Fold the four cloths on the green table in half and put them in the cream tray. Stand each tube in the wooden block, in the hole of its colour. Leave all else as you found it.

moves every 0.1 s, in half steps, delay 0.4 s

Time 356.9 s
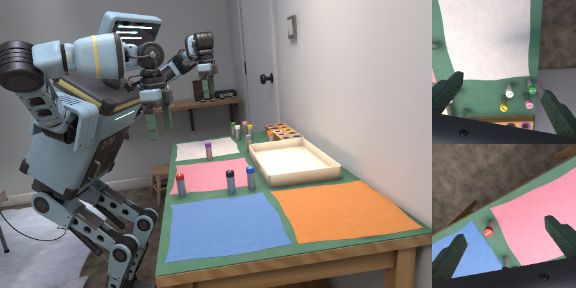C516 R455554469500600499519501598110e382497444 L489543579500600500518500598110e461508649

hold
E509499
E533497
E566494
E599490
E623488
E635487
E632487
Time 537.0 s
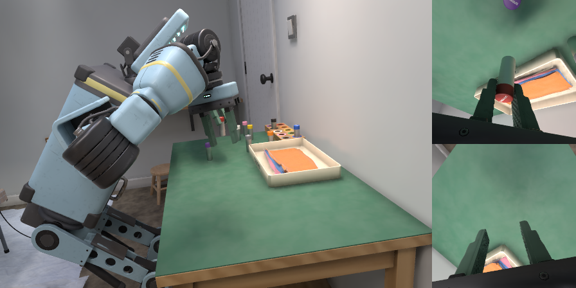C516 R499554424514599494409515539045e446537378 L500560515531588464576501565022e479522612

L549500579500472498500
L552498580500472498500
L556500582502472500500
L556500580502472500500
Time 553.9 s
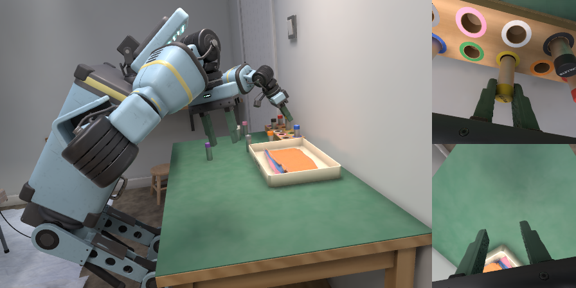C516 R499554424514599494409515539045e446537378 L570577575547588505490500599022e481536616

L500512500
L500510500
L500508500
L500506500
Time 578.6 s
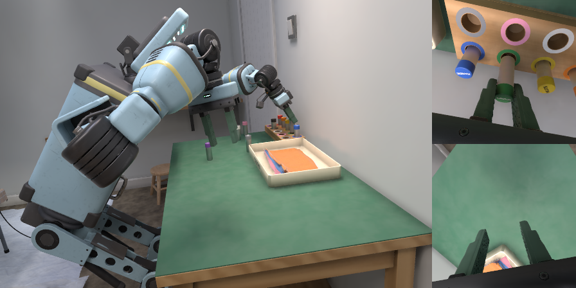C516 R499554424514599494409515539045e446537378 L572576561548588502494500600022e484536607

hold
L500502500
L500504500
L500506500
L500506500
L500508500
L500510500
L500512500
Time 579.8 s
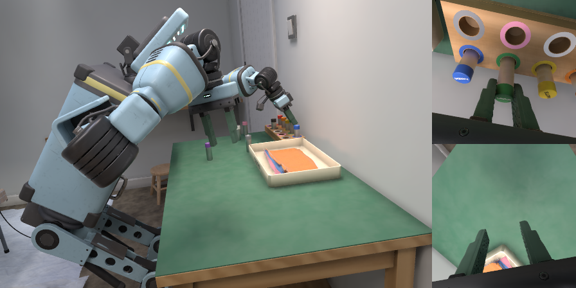C516 R499554424514599494409515539045e446537378 L572579561548588502494500600022e484537607

L500508502
L500506500
hold
L500502498
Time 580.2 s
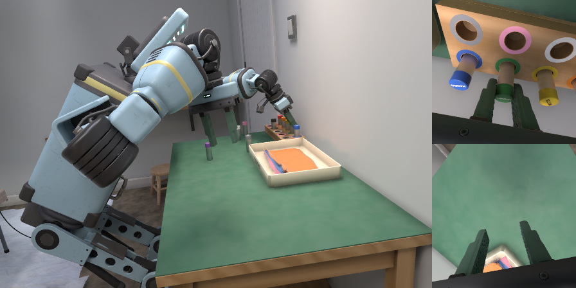C516 R499554424514599494409515539045e446537378 L572581561548588502494501600022e484538607

L500504498500502502500
L500506498
L500500500500500500500
hold
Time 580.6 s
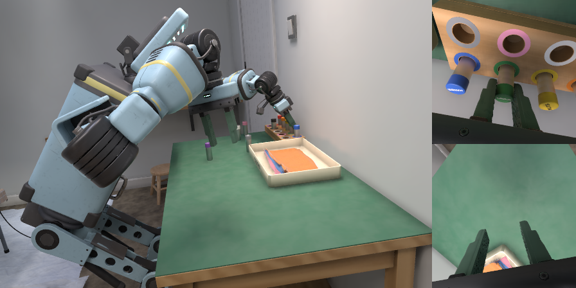C516 R499554424514599494409515539045e446537378 L572582562548588502494500600022e484539608

hold
hold
hold
hold
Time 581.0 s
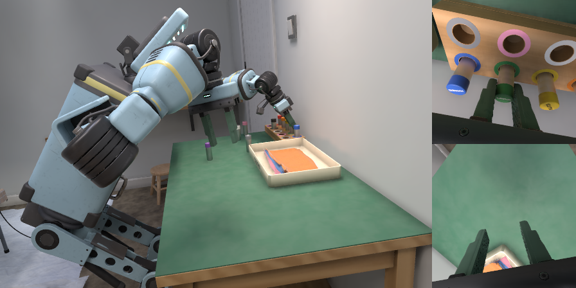C516 R499554424514599494409515539045e446537378 L572582561548588502495500600022e484539607

L500500500500500500518
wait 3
L500498500
L498494500
L496486500
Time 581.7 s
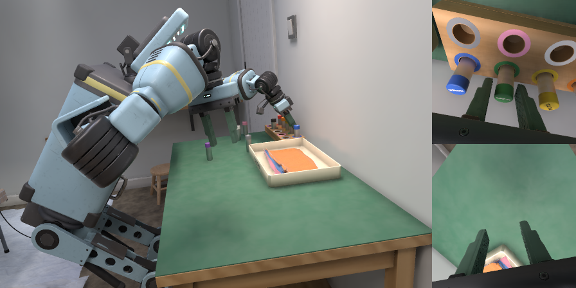C516 R499554424514599494409515539045e446537378 L572582561548588502495500600040e484539607

L492478499
L490472499
L488470499
L488472499
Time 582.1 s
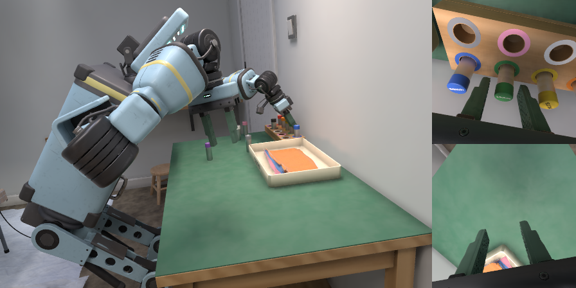C516 R499554424514599494409515539045e446537378 L571582561548588502495500600040e484539608

L492478499
L494484499
hold
hold
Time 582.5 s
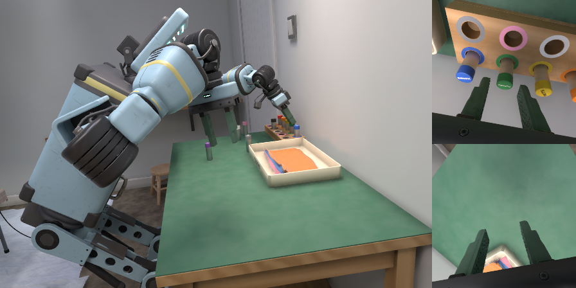C516 R499554424514599494409515539045e446537378 L570576561548588502495500600040e483536609

hold
L485496507
L468490515
L448484523500498500500
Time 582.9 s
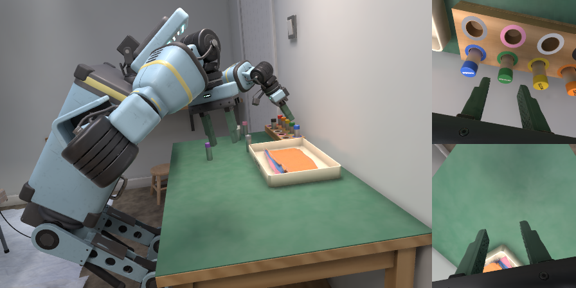C516 R499554424514599494409515539045e446537378 L568573561548588502495500600040e483534609

L433484528
L427488529500498500500
L425494531
L425498531500498502500
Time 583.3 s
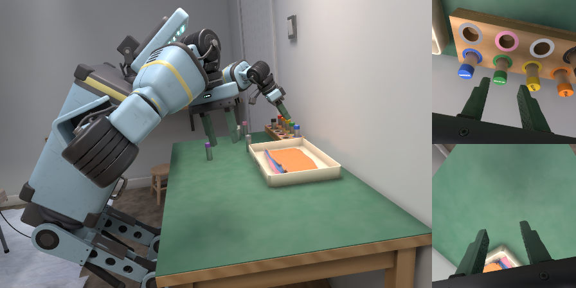C516 R499554424514599494409515539045e446537378 L564571563548588503495500600040e482533613

L425500531500498502500
L423500531
L425500531500498502500
L425502531500496502500
